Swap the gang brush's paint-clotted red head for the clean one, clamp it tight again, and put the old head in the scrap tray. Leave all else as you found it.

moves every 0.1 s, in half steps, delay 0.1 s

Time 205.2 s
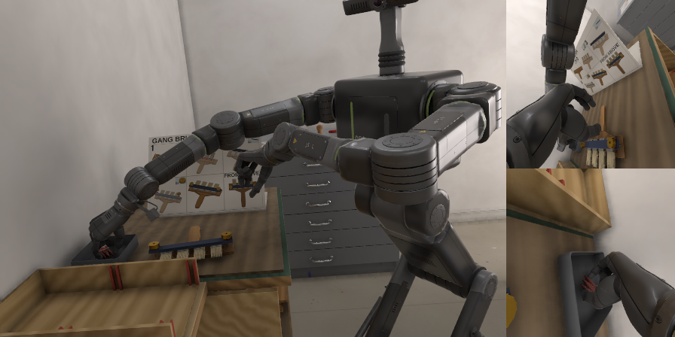C514 R390609483473591531424500435014t515527624i515569625m507545563r490543556l478541551e479539530 L491573489455588515537533413036t515478625i524428625m506427625r490460566l479461560e558540391

Rt500498500i500502500
Rt500491500i500507500m500499504r500499502l500499502
Rm500498507r500498506l501498505
Rm500499508
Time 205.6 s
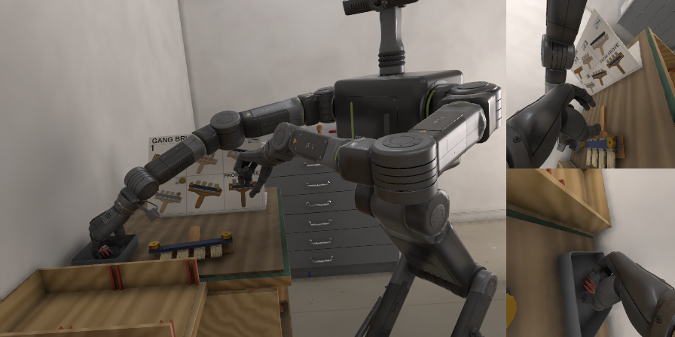C514 R390609483473591531424500435022t515522624i515574625m507544565r490542558l478541552e479539530 L491573489455588515537533413036t515478625i524428625m506427625r490460566l479461560e558540391

Rt500497500m500500506l500499502
Rm500501504r500500502l500500502
Rr500500502
R504494501m500500502r500500502l501499502
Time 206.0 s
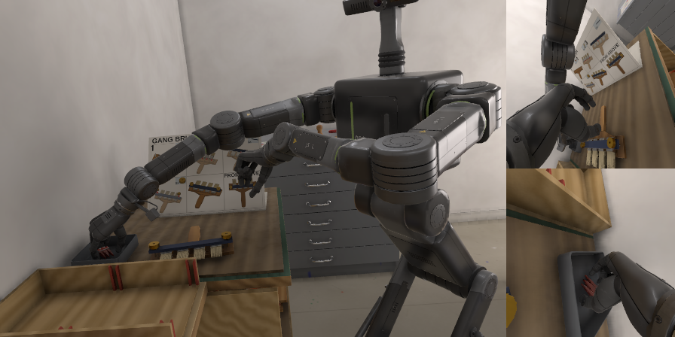C514 R390609483473591531424500435028t514517624i515577625m507543573r490540563l478539557e479539530 L491573489455588515537533413036t515478625i524428625m506427625r490460566l479461560e558540391

R504488501r500500502l500500502
R504476501r500500502l500500502
R504464498r500500502
R504450501
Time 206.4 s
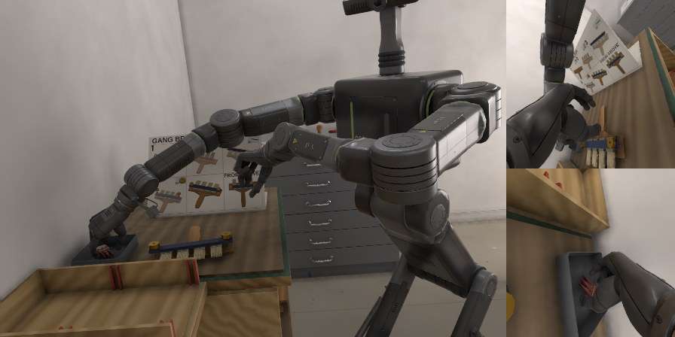C514 R390606483473591531424500435028t514517624i515577625m507543574r490540565l478539559e479538531 L491573489455588515537533413036t515478625i524428625m506427625r490460566l479461560e558540391

R509442501
R519432508498500503500e494448543
R534424517495498507500e498432572
R551418529492496511500
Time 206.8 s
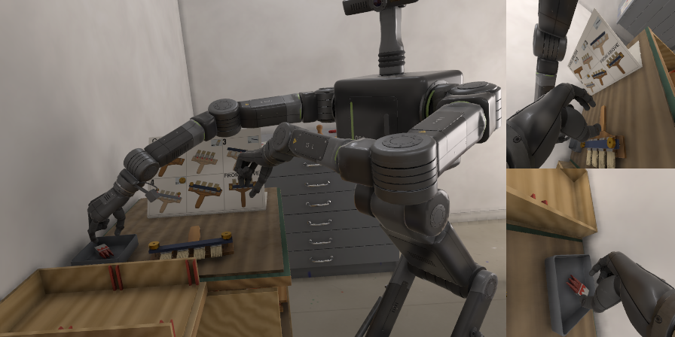C514 R392594484472591530424498435028t514517624i515577625m507543574r490540566l478539560e478530537 L491573489455588515537533413036t515478625i524428625m506427625r490460566l479461560e558540391

R568416536491496513500
R573420539490496515500
R571426535490496515500
R556440528492496511500
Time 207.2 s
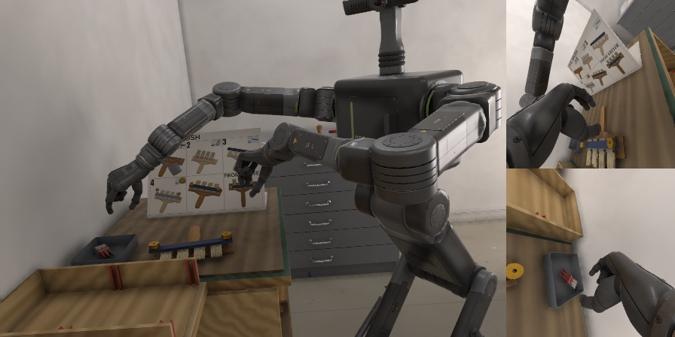C514 R404578491462589523427486433028t514517624i515577625m507543574r490540566l478539560e480517559 L492573489455588515537533413036t515478625i524428625m506427625r490460566l479461560e558540391

R539460518495498507500
R523478509498498503500
R510488503499500502500
hold
